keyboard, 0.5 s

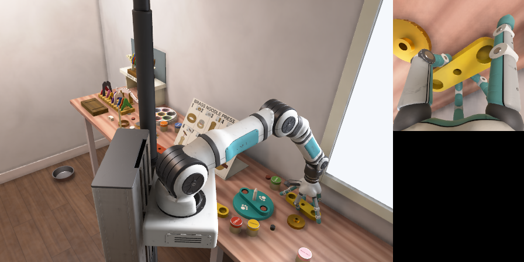R 523 980 993, 0 100 0, 82 0 58, 54, tips 0 -35 146, 100 -33 140, 20 28 146, -20 29 146, -104 -34 136. Base. Camera 1004, 2 52 85, 100 -4 0

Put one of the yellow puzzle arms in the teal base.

> a9 r83 w1 x15 ring 0 -1 1 little 8 3 5
